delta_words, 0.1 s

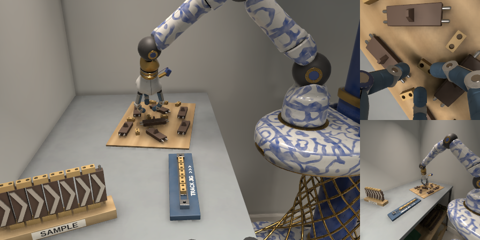R -122 465 1093, -10 93 36, 25 37 -89, 30, tips 0 -23 147, 20 11 147, -20 12 147. Base. Camera 1375, 0 43 90, 100 1 0

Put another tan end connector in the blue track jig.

R left 2 down 16 away 5 tipaway 0t500501500i500500500m500500500 B500500500
